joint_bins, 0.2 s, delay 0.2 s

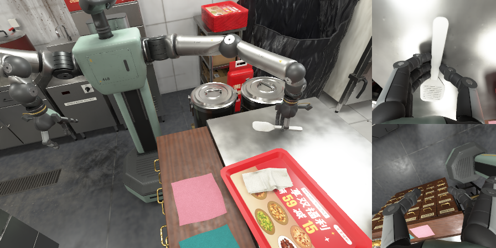R joints 142 50 -124 131 -76 28 0, 403 -250 181, 0 0 -100, -97 26 0, 56, tips 0 -37 145, 23 101 131, 0 36 147, -23 101 130. L joints 103 62 -135 37 -75 29 -138, 454 738 18, -2 1 -100, 92 -40 -2, 15, tips 0 20 144, 23 -13 147, 0 -13 146, -23 -13 146. Torso joints 636. Camera 1073 215 729, -74 7 -67, 19 98 -11

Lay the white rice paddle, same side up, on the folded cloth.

128 128 128 128 128 128 128 113 128 128 128 128 128 128 128 128 128 128 128 128 140 129 127 131 119 123 124 1 128 128 128 128 128 128 128 128 128 128 128 128 128
